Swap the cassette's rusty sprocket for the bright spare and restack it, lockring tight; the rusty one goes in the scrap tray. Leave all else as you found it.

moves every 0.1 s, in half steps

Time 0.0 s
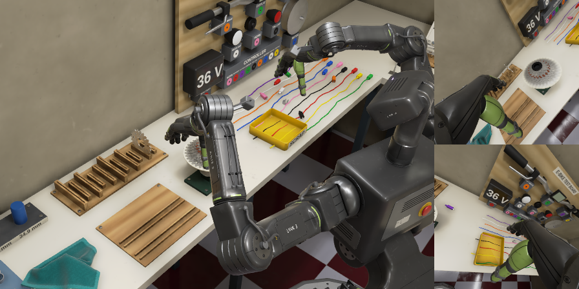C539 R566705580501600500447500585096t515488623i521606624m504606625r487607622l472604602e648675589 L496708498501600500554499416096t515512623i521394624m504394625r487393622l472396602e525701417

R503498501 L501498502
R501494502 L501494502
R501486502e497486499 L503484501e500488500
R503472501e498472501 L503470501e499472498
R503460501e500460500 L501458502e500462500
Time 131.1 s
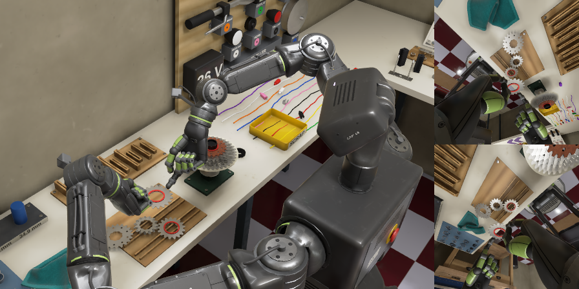C539 R479712484441522423524597509000t533578595i529610621m505541564r490537559l478537554e573663547 L470713470563521575504403524000t533422594i529390621m505460564r490462559l478462555e464692370

R469510442499502503500 L475512448502504499500
R471520445i500496502 L476522449
R478534453496502502500 L480534458
R482544462 L486546469i500504501
R488554472 L492556480
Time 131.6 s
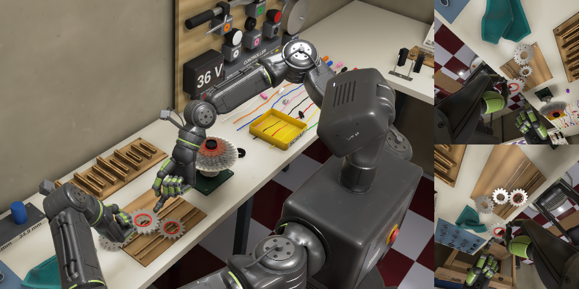C539 R473720472440521423523597508000t533578595i529611621m505541564r490537559l478537554e562665541 L464720458564521574504403524000t533422594i529390622m505460564r490462559l478462555e469694361

R493560483499502503500 L498562488502502499500
R497562490i499495502 L503564496e503510496
R500562496 L504564500
R501558497i500496501 L505558502
R501552497i500496501e484532495 L506554503
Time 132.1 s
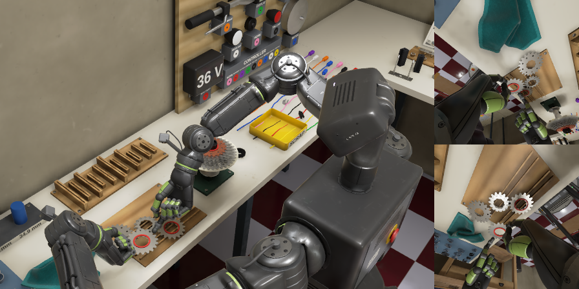C539 R472739470439521424523597508000t533578595i529611621m505541564r490537559l478537554e557674540 L463739456564521574504403524000t533422594i529390621m505460564r490462559l478462555e470697359

R501540497i500495501e486526494 L506542503
R501530497i499494502e493524499 L505532502
R501522497e492520497 L505524502
R499516498i499494502 L508518503
R499510498 L506512503
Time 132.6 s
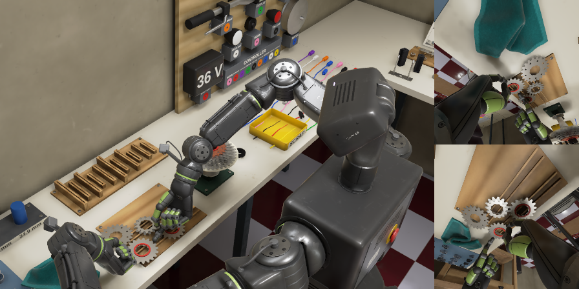C539 R472746471439521424523597509000t533578595i529610621m505541564r490537559l478537554e555678539 L463746456564521574504403524000t533422594i529390621m505460564r490462559l478462555e470699360

R501506497 L506508503
R501502497 L506504503i499505502
R502500499 L507502501
R503500501 L504500500
R504498503 L504498498
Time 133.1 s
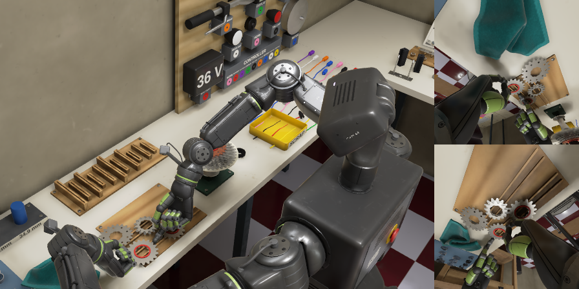C539 R472748471439521424523597509000t533578595i528608622m505541564r490537559l478537554e555679539 L462748456564521574504403524000t533422594i528392622m505460564r490462559l478462555e470700360

R504496503 L501498497i500503501
R504494503 L500496496
R505490502498500501500 L501490497i500501500
R506486503i500500501 L501486497i500499500
R504484503i501504499 L502484499
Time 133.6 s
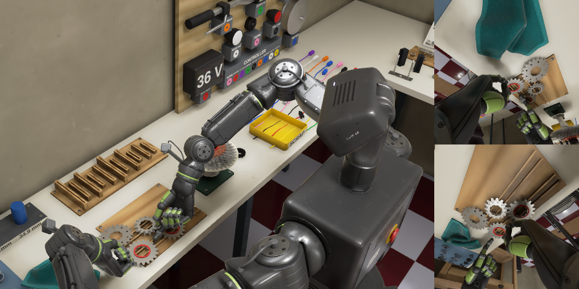C539 R473746472439520424523597508000t533578595i528606623m505541564r490537559l478537554e556679540 L462746455564520574504403523000t533422594i528393622m505460564r490462559l478462555e470700359

R503486501i501504498 L503486501i500497499
hold
Ri500502499
R503498501
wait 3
R504498503 L504496500
R506498503 L505496502
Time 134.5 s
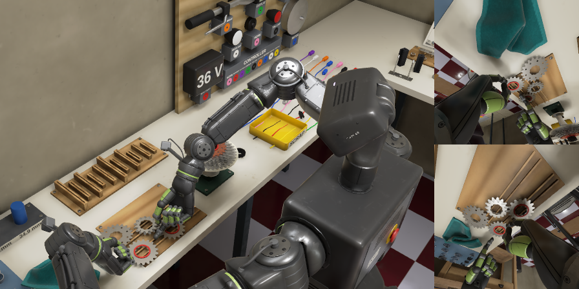C539 R473744472439520424523597508000t533578595i529610621m505541564r490537559l478537554e556678540 L462745455565520574504403523000t533422594i528391622m505460564r490462559l478462555e470699359

R505498502
hold
hold
R504476500 L502476499
R504450500 L502452499
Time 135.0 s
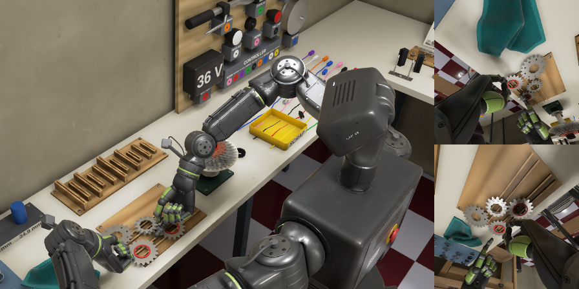C539 R473743472439520424523597508000t533578595i529610621m505541564r490537559l478537554e557677541 L462743456564520574504403523000t533422594i528391622m505460564r490462559l478462555e470699359

R505424502 L502424499
R505406506 L503406501
R514398518e530448505 L506400512
R521404532500498500500e540454513 L517406527
R532422553 L531422551500498500500
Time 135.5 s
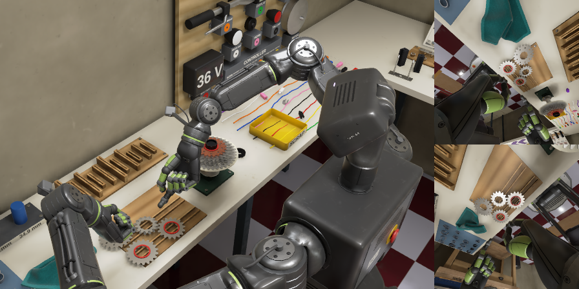C539 R477717477439520423523597508000t533578595i529610621m505541564r490537559l478537554e565664543 L464718459564521574504403524000t533422594i528391622m505460564r490462559l478462555e468694361

R543444574500496500500 L544442572
R551470589 L552468586500498500500e474488559
R553486592 L554486591
R552494590501496502500e568520535 L555496588502496499500
R552498590e564516527 L557498588
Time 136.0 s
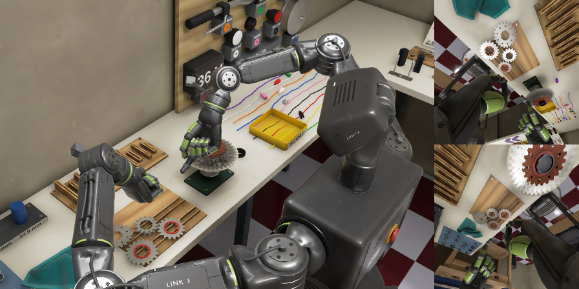C539 R490711501441520422522597509000t533578595i529610621m505541564r490537559l478537554e585666554 L477712484562521576503403524000t533422594i528391622m505460564r490462559l478462555e462691377

R552500590500496500500 L557498588500496500500
R553500592 L555498588
R553498592500498500500 L556496590500496500500
R553498592500496500500 L556498590
R552498590e547514507 L555498588503496501500
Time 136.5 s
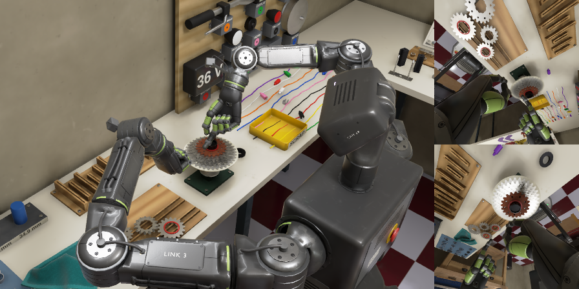C539 R505711527444520420522597509000t533578595i529610621m505541564r490537559l478537554e602672559 L492712509560521577503403524000t533422594i528391622m505460564r490462559l478462555e459690401

R552498590500498500500e539510505 L555498588
R550500587500496500500e533512503 L553500585500496500500
R546508580 L550506578
R530524552 L533522550
R513534520 L513534520e507512521
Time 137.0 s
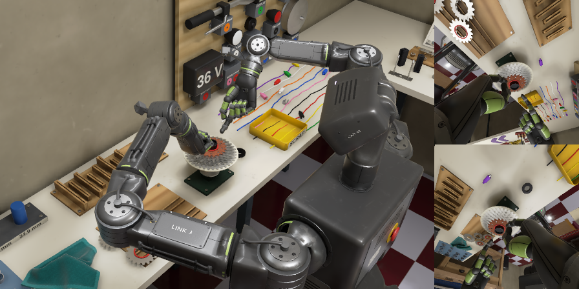C539 R516715547445520419522597509000t533578595i529610621m505541564r490537559l478537554e610676560 L504716529559521578503403524000t533422594i528391622m505460564r490462559l478462555e463690423

R503524501 L503524501
hold
L500498496
hold
hold
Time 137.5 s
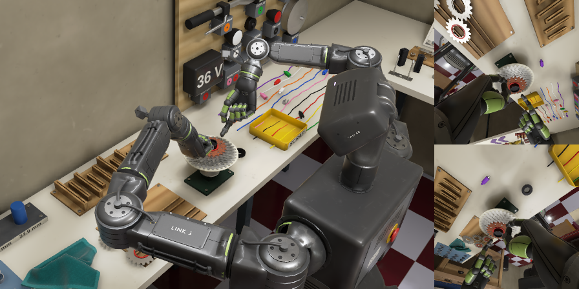C539 R516717547445520419522597509000t533578595i529610621m505541564r490537559l478537554e610678560 L504718529559521578503403524000t533422594i528391622m505460564r490462559l478462555e464690423

hold
R497498495 L497498495
L496498493
R497496495 L497498495
hold
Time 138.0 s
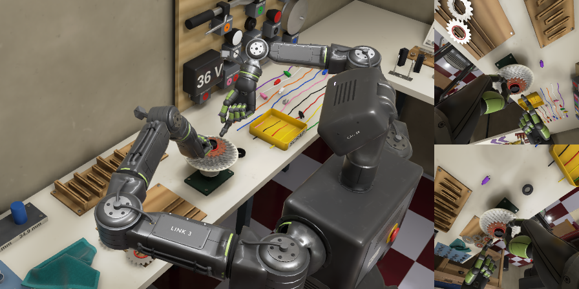C539 R515717547445520419522597509000t533578595i529610621m505541564r490537559l478537554e610678560 L504718528558521578503403524000t533422594i528391622m505460564r490462559l478462555e463691423

hold
R501498497
R501502497 L501500497
R500506496 L502506499
R500510496 L503510501
R500510496 L502510499
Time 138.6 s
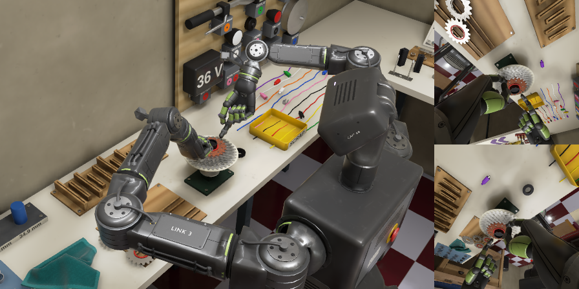C539 R515718547445520419522597509000t533578595i529610621m505541564r490537559l478537554e610678560 L504720529559521578503403524000t533422594i528391622m505460564r490462559l478462555e464691423

R500506496 L502506499
R499500494 L502502499
R498498492 L503500501
R495498491 L505498502
R495498491 L506498503
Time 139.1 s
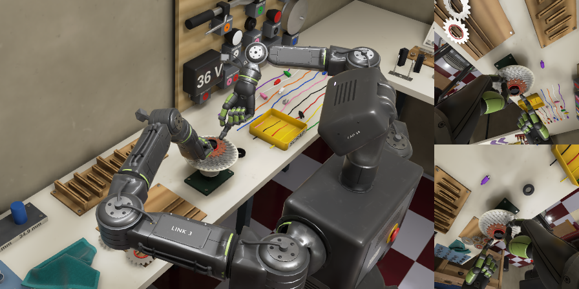C539 R515720546445520419522597509000t533578595i529610621m505541564r490537559l478537554e610678560 L504721529558521578503403524000t533422594i528391621m505460564r490462559l478462555e464692424

R494498489i500499501 L507498505i501500500
R494498489 Li501500500
R495496491 L506496503
R498492492i500498501 L505492502
R499490494 L502490499
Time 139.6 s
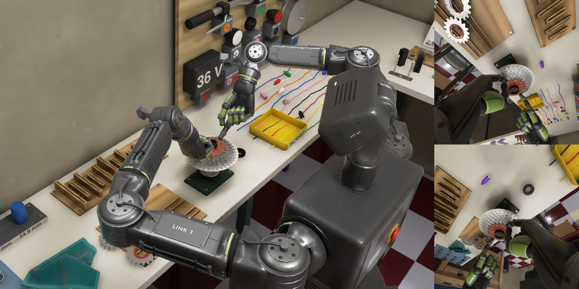C539 R515719546445521419523597510000t533578595i529611621m505541564r490537559l478537554e609678560 L505720530558522578503403525000t533422594i529388621m505460564r490462559l478462555e464691425

R500490496 L501490497504500498500i500502501
Ri500497501 L503492496i500503501
Ri500496501 Li500504502
Ri500497501 Li500505502
Ri500496501
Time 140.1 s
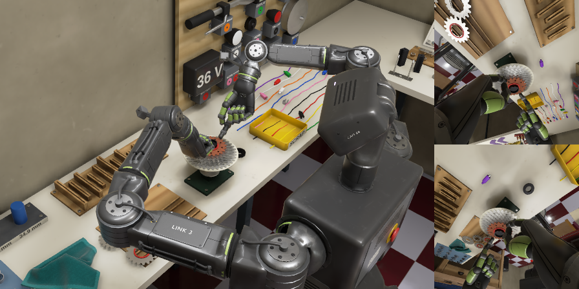C539 R515718546445521419522597509000t533578595i529612621m505541564r490537559l478537554e609678560 L505719530558521579503403524000t533422594i529388621m505460564r490462559l478462555e464691424

R500496496 L502496499
R500492496i500495502 L502492499i499505502
R500488496 L502488499
R498488496i499495502 L502488499i499505502
R497488495 L504488498
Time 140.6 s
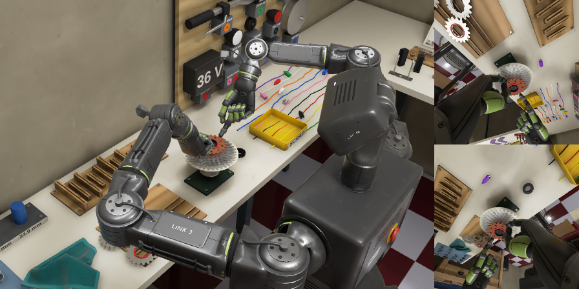C539 R515717546445521419522597509000t533578595i529611621m505541564r490537559l478537554e610677560 L504718530558522579503403525000t533422594i529389621m505460564r490462559l478462555e464690424

R499488494 L504486498
R499488494i499495502 L502486499i500505501
R499488494 L502488499
R497486495 L504488500
R497486495i500495501 L504486500
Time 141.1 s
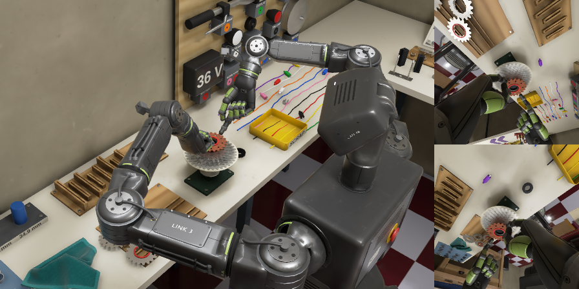C539 R515714546445521419523597509000t533578595i528610621m505541564r490537559l478537554e610677560 L504716530558522579503403525000t533422594i529390621m505460564r490462559l478462555e464689424

R499490494
Li499505502
R498496492
hold
hold
R493492486 L496492493
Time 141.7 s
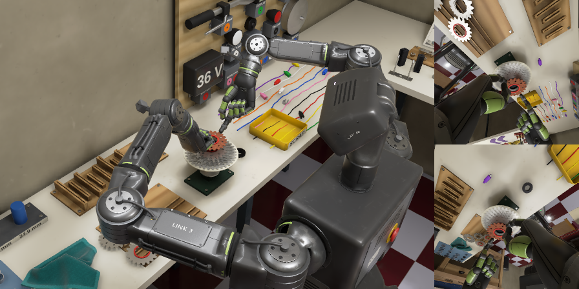C539 R515713546445521419523597510000t533578595i529610621m505541564r490537559l478537554e610676560 L504715530558522579503403525000t533422594i529390621m505460564r490462559l478462555e464689424

R483490477i499495502e486490498 L489488483
R473488466 L479488473
R463488460 L467488468
R453492457 L457492466502502499500i500505502
R444494457498502501500 L450494465502504499500
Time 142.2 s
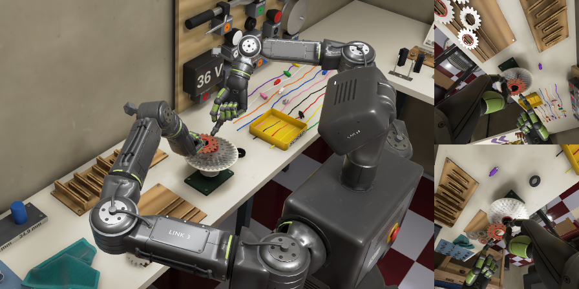C539 R507712539445521419523597510000t533578595i529610621m505541564r490537559l478537554e603674560 L497713523558522578503403525000t533422594i529390621m505460564r490462559l478462555e462689417

R442496458 L446496465
R441498456499502503500e445492490 L445498463
R441498456 L446496465502504499500e494504467
R442496458498502501500 L446496465e494502471
R442498458498504501500 L446496465502504499500e495504473
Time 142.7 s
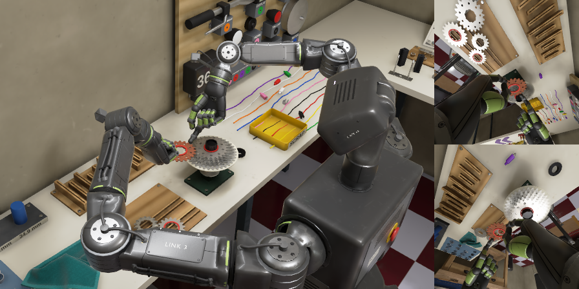C539 R493711530444521420523597510000t533578595i529610621m505541564r490537559l478537554e589671557 L483712514560522577504403525000t533422594i529390621m505460564r490462559l478462555e460690408

R442498458e443518487 L446498465e497508477
R442496458497502504500i500496502 L446496465502504499500e498506479
R442498458496504502500 L447498467e499504480
R442498458 L447496467
R442498458499502503500i500496502 L447496467504504498500
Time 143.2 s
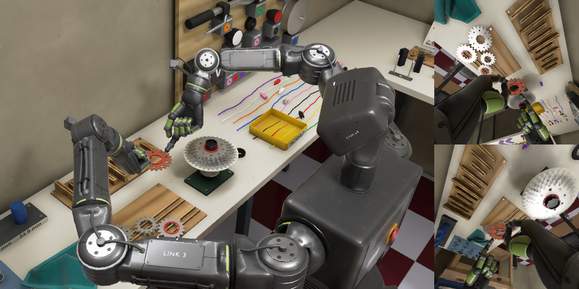C539 R476712520441521422523597509000t533578595i529611621m505541564r490537559l478537554e575673552 L465712504562522576504403525000t533422594i529390622m505460564r490462559l478462555e459690401

R442500458499502503500 L448500466
R443506460498504501500i500497501 L448506466502504499500i499505501
R446516461i499496501 L452516469
R452526464 L457526473i499504501
R459540469497502504500i499495502 L464540478502502499500
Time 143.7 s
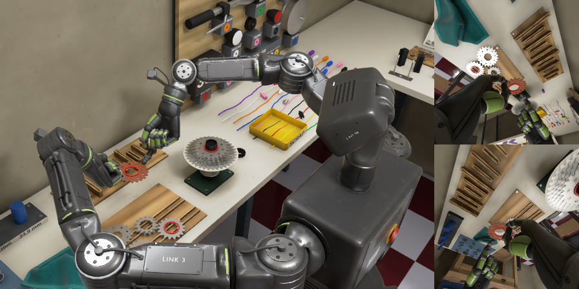C539 R461716510440522423524597509000t533578595i529613621m505541564r490537559l478537554e561676544 L451716494564521574504403524000t533422594i528392621m505460564r490462559l478462555e459693399

R469550476i499493502 L474552484
R483558484i499492503 L486560491
R490562489i499491503 L496562497
R496564493 L503564501i500504502e501526506
R499562494i499492502 L505562502e503524505
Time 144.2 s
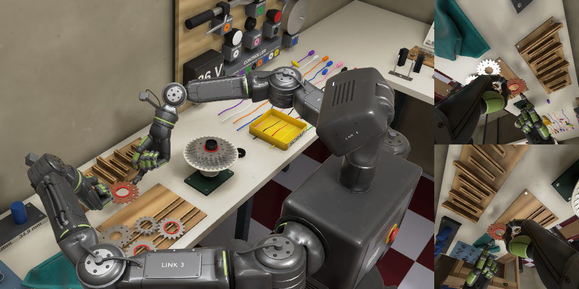C539 R456732507439521423523597508000t533578595i529611621m505541564r490537559l478537554e556686541 L445733491564521574505403524000t533422594i528390621m505460564r490462559l478462555e460699398

R501560493 L506560503e504526507
R501554493 L506554503i500505502
R502544495i499493502 L509544504
R500532496 L509532504
R502522495 L506522503
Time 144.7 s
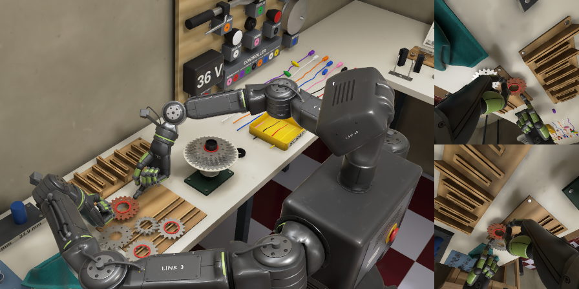C539 R456746508439521424523597509000t533578595i529608621m505541564r490537559l478537554e555694540 L445746491564522574505403524000t533422594i529389621m505460564r490462559l478462555e461705398

R501516493 L506514503i500506502
R501508493 L507508505
R502502495i499495502 Li500506502
R502500495 L509500504i500507502
R502502495i499496502 L508500503
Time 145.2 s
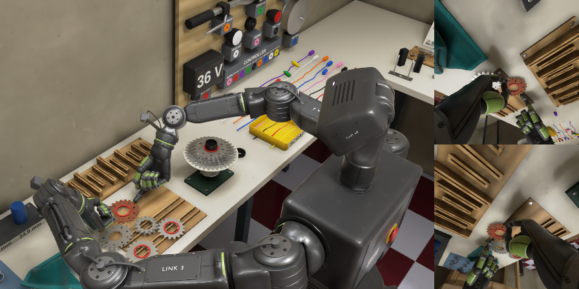C539 R456749508439521424523597509000t533578595i529608622m505541564r490537559l478537554e555696540 L445749491564522574505403524000t533422594i529389621m505460564r490462559l478462555e461706399

R503500496i499497501 L505500502
R504498498 L503498501
R507496501498500501500i499497501 L504496498
R507496501i499498501 L504494498
R505492502i499499501 L501492497
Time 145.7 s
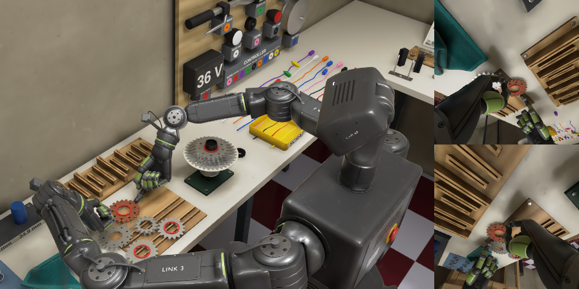C539 R457749508439521424523597508000t533578595i528607622m505541564r490537559l478537554e556696541 L445749490564521574504403524000t533422594i529394623m505460564r490462559l478462555e461706399

R505490502i499500500 L501490497i500501500
R503488501 L502486499
R503488501 L503486501i500499500
R503490501i501501500 Li500496499
Ri501501499 L504496498i500496499
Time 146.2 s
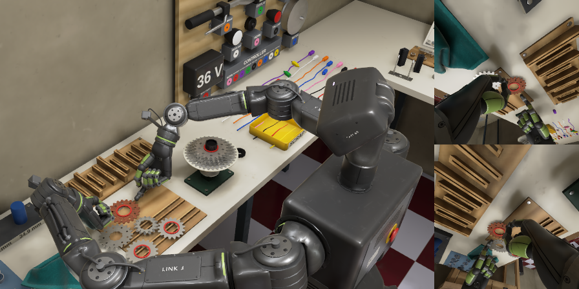C539 R457747508439520423523597508000t533578595i527607622m505541564r490537559l478537554e556695541 L445747490564520574504403523000t533422594i529394623m505460564r490462559l478462555e461706398

Ri501502499 Li500497499
hold
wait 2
R505498502 L505498502
R507498501
L505496502
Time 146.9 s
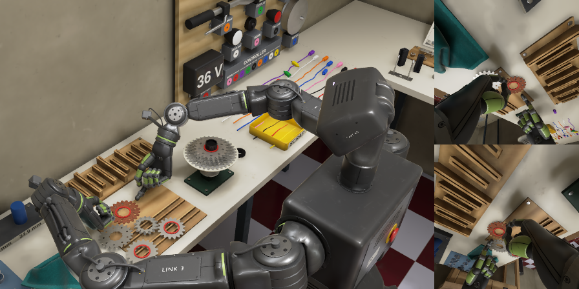C539 R457747508439520423523597508000t533578595i528609621m505541564r490537559l478537554e556695541 L445747490564520574504403523000t533422594i529391621m505460564r490462559l478462555e461706398

hold
hold
hold
R504480500 L502480499
R504462495 L501464493
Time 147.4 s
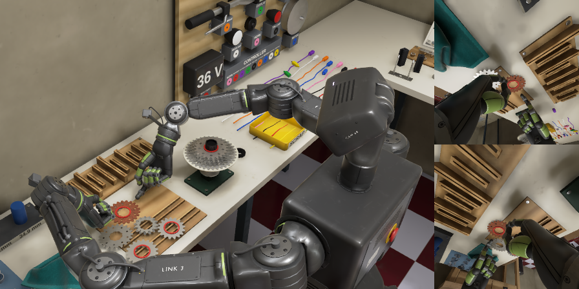C539 R457745508439520423523597508000t533578595i528609621m505541564r490537559l478537554e557695542 L445746490564520574504403523000t533422594i529390621m505460564r490462559l478462555e461705398

R500460473500496500500 L501462468500496500500
R495472448500490500500 L500472439500490500500
R491484426501486502500 L499484420500486500500
R488494421500486500500 L499494412499486498500e513488412
R486510435495488494500 L496508428495488494500
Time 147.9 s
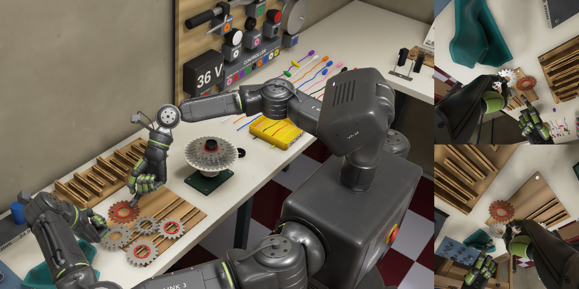C539 R455740491447521418523597510000t533578595i528609621m505541564r490537559l478537554e551692537 L444740472556521580501403524000t533422594i529390621m505460564r490462559l478462555e462702379

R486522456490490489500 L492520450490492489500
R489526483490494489500 L494524480490496489500
R494522501490498489500 L495522498491498491500
R500512504 L500510504495500494500
hold
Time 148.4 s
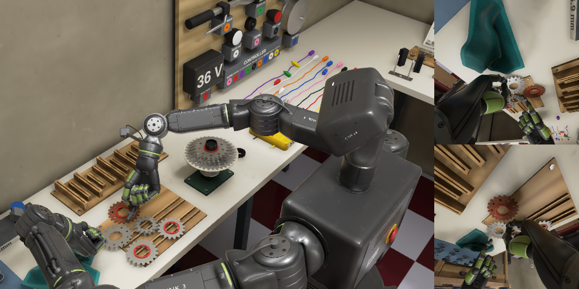C539 R452745488452518414530595503000t533578595i528609621m505541564r490537559l478537554e544698527 L442746468555522580492405531000t533422594i529390621m505460564r490462559l478462555e463703378

hold
hold
R504506498 L504506498
R503514496 L504514498
R503514496 L504514498
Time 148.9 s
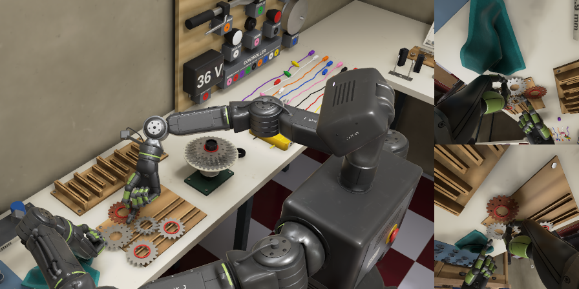C539 R452747487452519414530595504000t533578595i528609621m505541564r490537559l478537554e544699527 L442747468555522580492405531000t533422594i529390621m505460564r490462559l478462555e463703378

R504508498 L504510500
R503502496 L506504503
R501498493 L507498505
R499498494e496510488 L507496505
R499498494e496514488 L507498505
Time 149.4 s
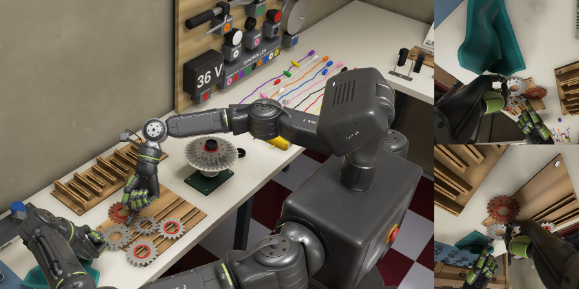C539 R452748487452519414530595504000t533578595i528610621m505541564r490537559l478537554e544701526 L443749468555522580492405531000t533422594i529390621m505460564r490462559l478462555e463704378

R501498493e495510491 L506498508
R500496491e498506492
R499492494i501500500e498506492 L507494505
R500490496e499502494 L507490505
R503490496 L505488504
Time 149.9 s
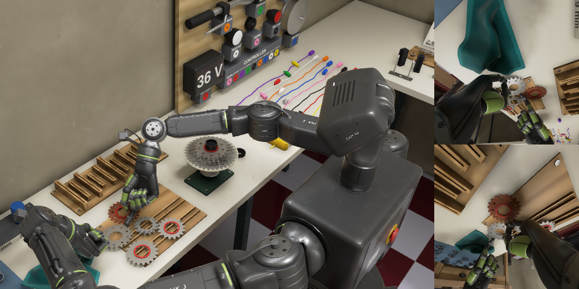C539 R451747486452519414531595504000t533578595i529612620m505541564r490537559l478537554e543702525 L443748469555523580492406532000t533422594i529388621m505460564r490462559l478462555e463704378

R504486498 L504486503i500502501
Ri499497501
Li500504501
Ri499496502 L503496501
Li500504502
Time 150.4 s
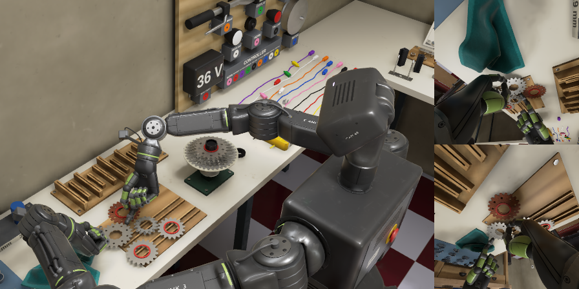C539 R452746486452519414531595504000t533578595i529612621m505541564r490537559l478537554e544701526 L443747469555522580492405532000t533422594i529389621m505460564r490462559l478462555e463703378

Li500504502
Ri499496502
R504494498499500503500 L504494503
R503484496499502503500i500497501 L504484503503502501500
R504470495500504504500 L505470502504504503500i499504501
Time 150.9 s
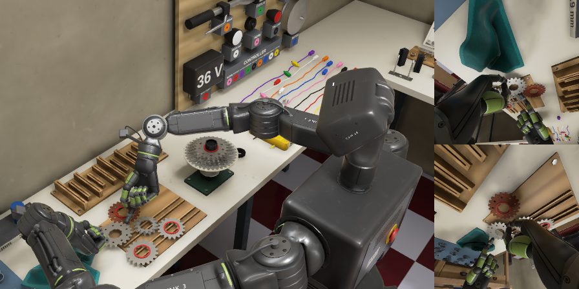C539 R451744486451519415530595504000t533578595i529612621m505541564r490537559l478537554e544701527 L443745469556522580493405531000t533422594i529389621m505460564r490462559l478462555e463703378

R506450495503506505500 L504450500505506504500
R508432494503506505500i499495501 L504434500505508504500i499505501
R510420493503508505500 L507422501506508503500
R512414494505510506500i499494502e519444524 L508414503507510505500e498490505
R519412501504510507500e525440525 L515412510507510505500i500505502e497470508
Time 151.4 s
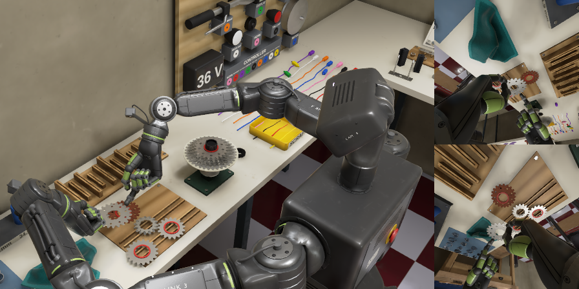C539 R453728485445521419526596506000t533578595i529611621m505541564r490537559l478537554e549689534 L443728469560522577499404528000t533422594i529391621m505460564r490462559l478462555e462698378

R529416512504508507500 L526418520507508505500i500504502e493462513
R542430528504504507500 L541430535506506503500e496472513
R552448543 L555450548505504502500
R558466555 L562468558
R562484558499498503500 L566484562503498501500i499503501
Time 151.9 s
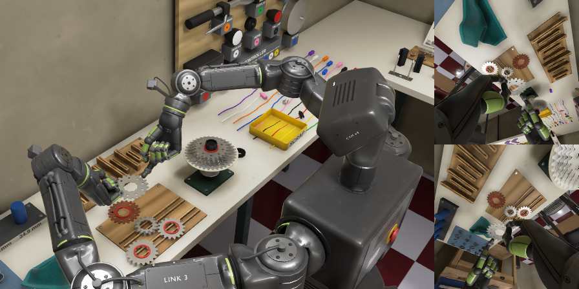C539 R466712496441521422523597508000t533578595i529610621m505541564r490537559l478537554e562679545 L455713480562522575504403525000t533422594i529391622m505460564r490462559l478462555e461692382

R563492560499494503500 L569494563502496499500
R563496560499494503500 L568496561502496499500
R563496560e562506533 L568498561502496499500
R563498560498496501500e560502528 L566496562502496499500i500504502
R564498561498494501500 L569496563502496499500
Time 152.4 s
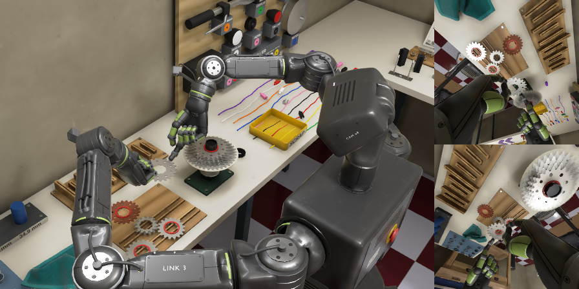C539 R482711513444521420523597510000t533578595i529610621m505541564r490537559l478537554e579680555 L472712497559522578503403525000t533422594i528389621m505460564r490462559l478462555e460692391

R561496561498494501500 L566498562502496499500e498496548
R561498561498494501500 L566498562504496498500i500504501e499492550
R561498561498494501500 L566496562504496498500
R562498558498494501500 L568498561502496499500
R562496558 L566496561502496499500i500506502
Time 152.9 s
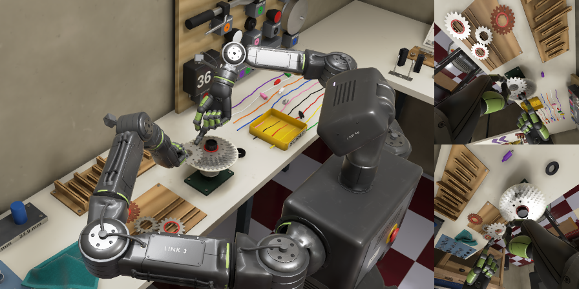C539 R499711530447521418522597511000t533578595i529610621m505541564r490537559l478537554e594683560 L490712514556522580502403525000t533422594i529388621m505460564r490462559l478462555e460690405

R562498558498496501500 L566498561502496499500i500507502
R559498557498494501500 L563498560502496499500i500507502
R550502548e531504504 L554500551i500507502
R541504539e526500502 L545504542504498498500
R529506525499498503500 L529506530i499506502
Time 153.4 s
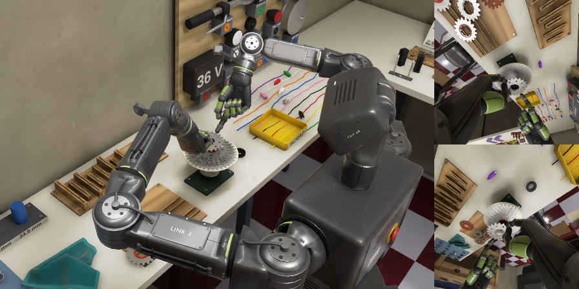C539 R513712545449521416522597511000t533578595i529610621m505541564r490537559l478537554e605684561 L504714528554522581501403525000t533422594i529390621m505460564r490462559l478462555e463688421

R517508511 L519506519i499506503
R506504503 L509502509
hold
hold
L500498500i500505501
Ri499494503 L500498500i500504501
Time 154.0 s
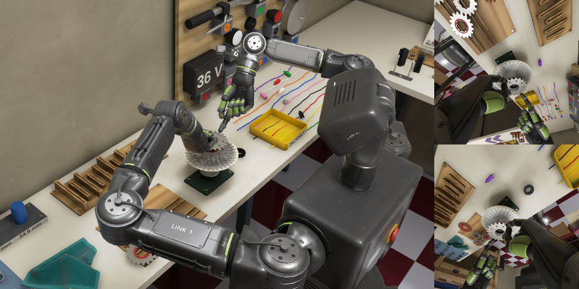C539 R515713547450521416522597512000t533578595i529611621m505541564r490537559l478537554e607685561 L506714530554521581501403525000t533422594i529391622m505460564r490462559l478462555e464689424

R497498490500500500500 L496500497504500498500i499505501
R495498487502502499500 L495504494505502497500
R494498485504502498500i500496502 L492506493507504496500
R495498487503502496500i500495502 L493504495509504495500
R495498487504502495500i500494502 L495506494511502494500e496512488
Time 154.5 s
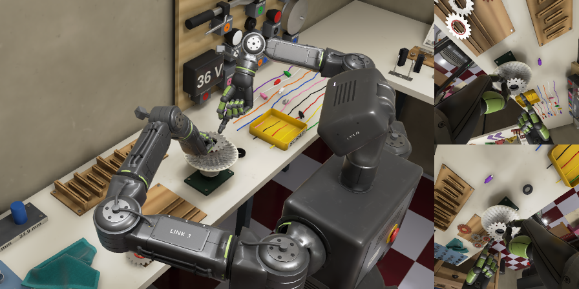C539 R514714545449526418525596514000t533578595i529611622m505541564r490537559l478537554e607684561 L504716529556517581499402521000t533422594i528391621m505460564r490462559l478462555e463692422

R494498488507500496500i499493502 L496508493511500494500e495516482
R494500488507500496500 L496508493511500494500
R495502487505500497500i499495501 L497508495509500495500i500504502
R497500490 L500502500
R500502496i499494501 L501500502504500498500
